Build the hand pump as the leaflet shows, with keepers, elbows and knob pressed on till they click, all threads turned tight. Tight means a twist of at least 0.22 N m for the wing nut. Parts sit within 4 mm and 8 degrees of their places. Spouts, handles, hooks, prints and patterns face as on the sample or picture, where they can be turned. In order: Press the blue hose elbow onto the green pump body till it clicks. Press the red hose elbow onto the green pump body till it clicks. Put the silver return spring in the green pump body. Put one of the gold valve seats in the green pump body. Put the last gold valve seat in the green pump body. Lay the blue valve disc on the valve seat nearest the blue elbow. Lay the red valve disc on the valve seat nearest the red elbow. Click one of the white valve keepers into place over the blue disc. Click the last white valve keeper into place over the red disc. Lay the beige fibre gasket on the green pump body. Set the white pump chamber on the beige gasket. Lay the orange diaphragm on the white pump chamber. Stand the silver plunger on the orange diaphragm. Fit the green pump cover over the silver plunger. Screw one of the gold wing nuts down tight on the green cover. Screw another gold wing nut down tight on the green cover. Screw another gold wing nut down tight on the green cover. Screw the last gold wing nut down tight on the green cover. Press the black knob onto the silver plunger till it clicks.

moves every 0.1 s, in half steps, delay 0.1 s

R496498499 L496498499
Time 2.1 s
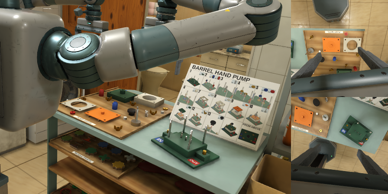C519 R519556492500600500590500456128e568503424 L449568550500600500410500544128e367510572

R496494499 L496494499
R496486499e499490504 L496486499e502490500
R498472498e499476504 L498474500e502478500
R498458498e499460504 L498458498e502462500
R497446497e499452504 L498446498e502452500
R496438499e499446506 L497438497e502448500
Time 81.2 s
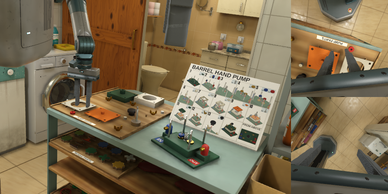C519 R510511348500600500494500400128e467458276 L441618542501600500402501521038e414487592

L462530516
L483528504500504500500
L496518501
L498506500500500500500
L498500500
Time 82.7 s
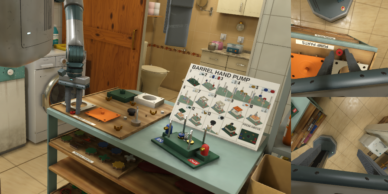C519 R510511348500600500494500400128e467458276 L432629546499600500404499529038e416492592

hold
hold
hold
L498498500
hold
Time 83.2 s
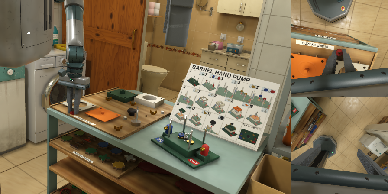C519 R510511348500600500494500400128e467458276 L432629546499600500404499529021e416493592

L498496500
L499484496500500498496
L504468493500498498500
L527454481500492498500
L558446470500486498500e508486500
Re502496502 L595448454500480498500e556506506
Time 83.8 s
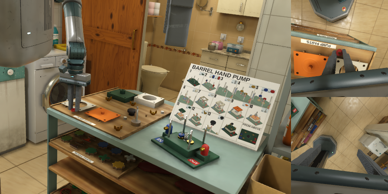C519 R510511348500600500494500400128e467458276 L435624545500600500403500526021e412490592

L620456441500474500500
L634464434500470500500
L640466433500468500500
L640466433500470498500
L638466433500470498500
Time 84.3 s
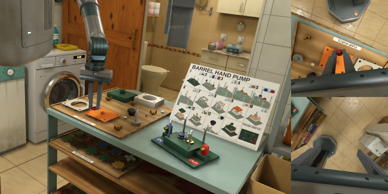C519 R511511348500600500494500400128e467457276 L461616532499600500400499506021e429495592

L638466433500470498500
L639464431500468500500
L641464431500468500500e637526463
L641464431500468500500e637516457
L640466433500470498500e635508448
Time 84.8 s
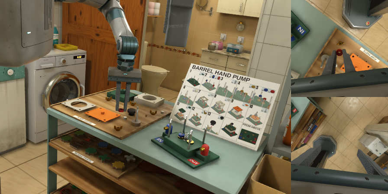C519 R510511348500600500494500400128e467457276 L491608518499600500401499483021e456504588

L638466433500470498500
L638464433500470498500
L638464433500468498500
L640464433498468498500e610496429
L638466433498468498500
